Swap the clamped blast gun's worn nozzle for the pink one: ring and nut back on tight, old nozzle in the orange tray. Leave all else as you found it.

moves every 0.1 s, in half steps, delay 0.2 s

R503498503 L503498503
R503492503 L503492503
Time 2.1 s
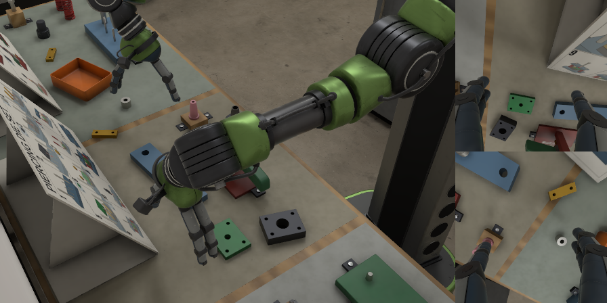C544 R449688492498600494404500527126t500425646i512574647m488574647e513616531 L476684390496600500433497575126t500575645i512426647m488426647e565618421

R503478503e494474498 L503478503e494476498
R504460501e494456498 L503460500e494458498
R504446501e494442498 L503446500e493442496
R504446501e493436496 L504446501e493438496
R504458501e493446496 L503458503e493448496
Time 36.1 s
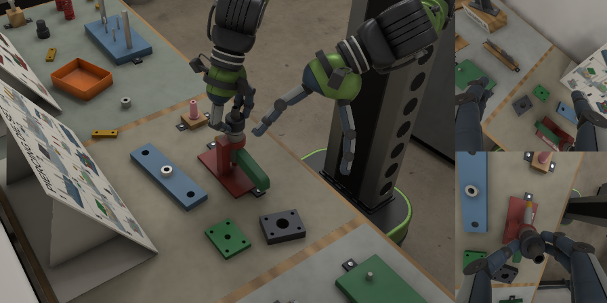C544 R500674450512597520553477582033t500475644i512523646m488526647e526607536 L527647400462577448409481537126t500575645i512426647m488426647e602634497

Rt500496500i500503500m500503500
R501498502t500495501i500506500m500504500
Ri500506500
hold
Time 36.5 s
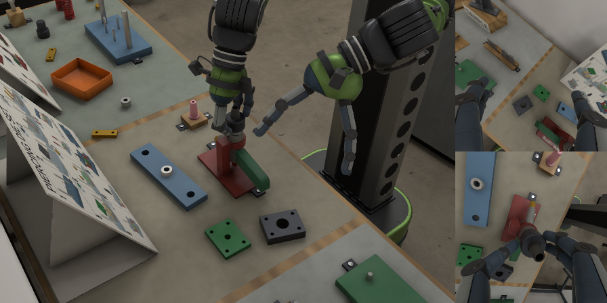C544 R500674449511597520547478585039t500472644i512527647m488529647e526607536 L528647400462577448409481537126t500575645i512426647m488426647e602634497

R499498506500526500500i500501500
R499498508500572500500
R497498510500614500500
R496498508500640500500
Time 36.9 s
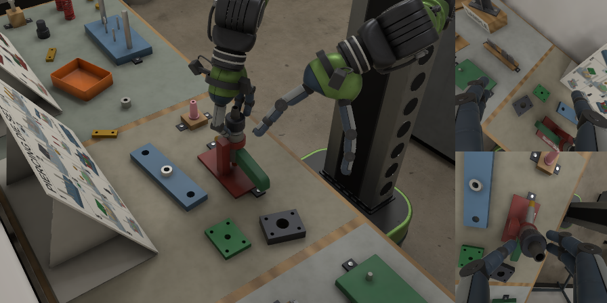C544 R500674449511597519549478584047t500468645i512532647m488531647e526607536 L528647400462577448409481537126t500575645i512426647m488426647e602634497

R496498508501650502500
R498498507500654503500
R499498508500654503500
R500496507500654503500
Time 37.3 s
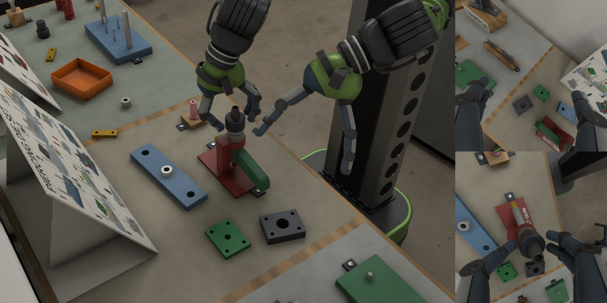C544 R500674450522597508592476532047t500468645i512532647m488532647e527605535 L528647400462577448409481537126t500575645i512426647m488426647e602634497

R502496509501654502500
R502496509501654502500
R502498509503654500500
R503496508503652500500
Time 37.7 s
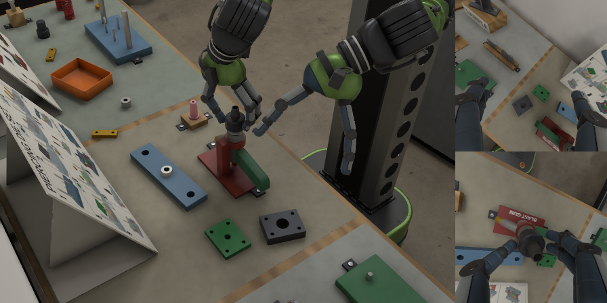C544 R501674450519597486578476442047t500468645i512532647m488532647e526601531 L528647400462577448409481537126t500575645i512426647m488426647e602634497

R503496508503652500500
R506498508502652499500
R505496506502654499500
R505496506502654499500
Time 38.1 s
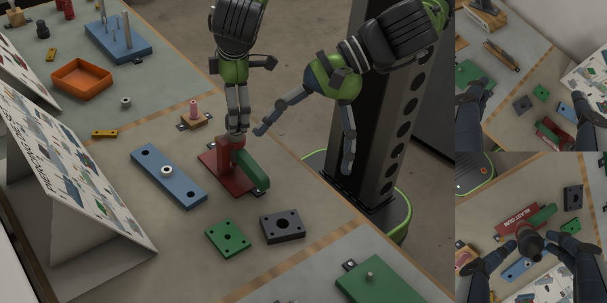C544 R501674450501597477506477403047t500468645i512532647m488532647e524595528 L528647400462577448409481537126t500575645i512426647m488426647e602634497

R505496504502654499500
R505498504502654499500
R504498502502654499500
R504498502499654498500
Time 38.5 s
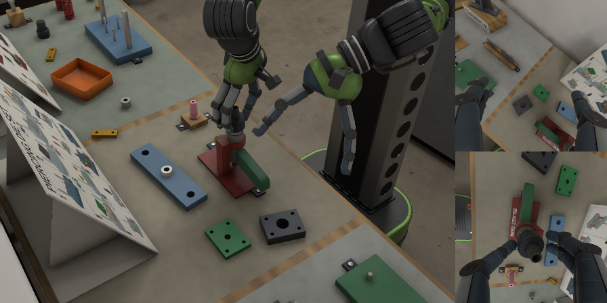C544 R501674450485597482438477425047t500468645i512532647m488532647e523595528 L528647400462577448409481537126t500575645i512426647m488426647e602634497

R503498500499654498500
R503498500499654498500
R500498500499654498500t500505500i500491500m500495500
R500498500497654500500i500490500
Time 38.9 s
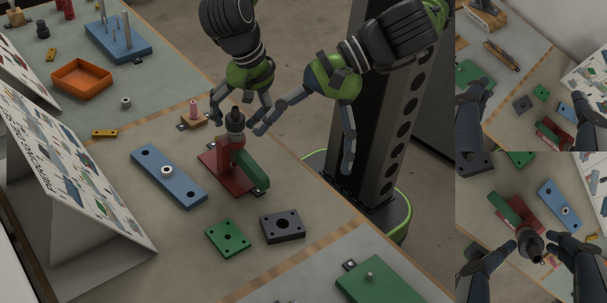C544 R501674450477597503403476510047t500468645i512532647m488532647e523600531 L528647400462577448409481537126t500575645i512426647m488426647e602634497

R500498500497628500500t500505500i500495500m500495500
R502498499497580500500t500499500i500496500m500495500
R501498502t500499500i500499500m500495500
Rt500506499i500495499m500496499
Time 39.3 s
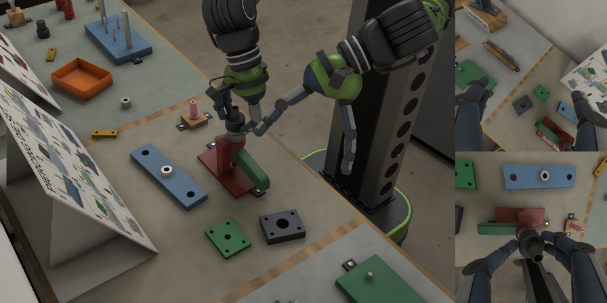C544 R501674449486597518440477576037t500472646i512524647m488527647e524604535 L528647400462577448409481537126t500575645i512426647m488426647e602634497

R504498505500478500500t500517495i500487496m500488496
R505498506500430500500t500527489i500479492m500480493
R506496508500386500500t500527488i500478491m500479492
R504496509500360500500t500526490i500478492
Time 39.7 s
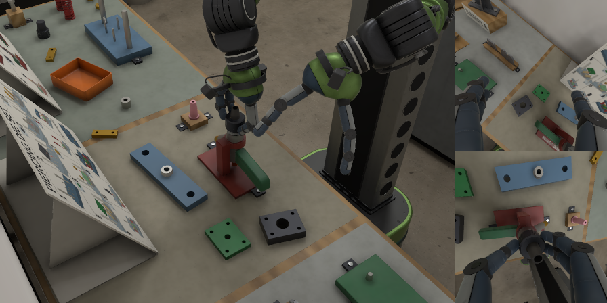C544 R501674449486597518442477578032t500474645i512523647m488524646e524605535 L527647400462577448409481537126t500575645i512426647m488426647e602634497

R504496512499350498500t500524491m500480493
R502496513500346497500i500479493
R500496513502346499500t500523491i500480493
R500496513502344499500m500481494
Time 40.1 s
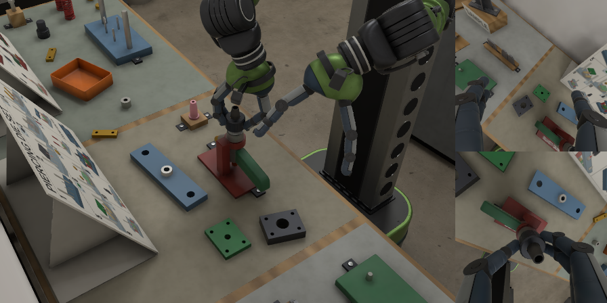C544 R501674449477597503404477517031t500475644i512522646m488524646e523602533 L528647400462577448409481537126t500575645i512426647m488426647e602634497

R497496512502344499500
R496496511503346500500
R493496510503346500500
R492496509503346500500
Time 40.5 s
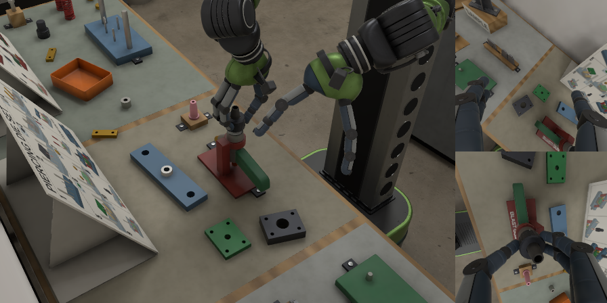C544 R502674450481597486419477446031t500475644i512522646m488524646e523597530 L528647400462577448409481537126t500575645i512426647m488426647e602634497

R490496507501346502500
R489496506501344502500
R491496504500344503500
R490496503501344504500
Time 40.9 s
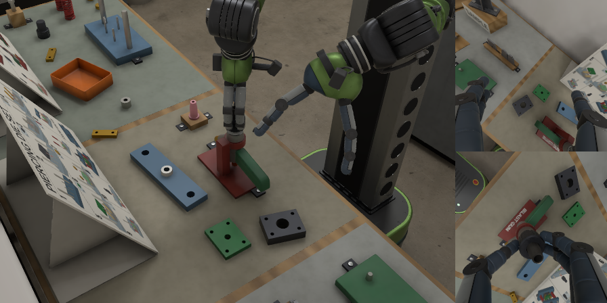C544 R501674450501597477499477403031t500475644i512522646m488523646e523595527 L528647400462576448409481537126t500575645i512426647m488426647e602634497

R490496500501346504500
R492496499500346503500
R492496496498344504500t500523492m500482494
R495496496497344502500
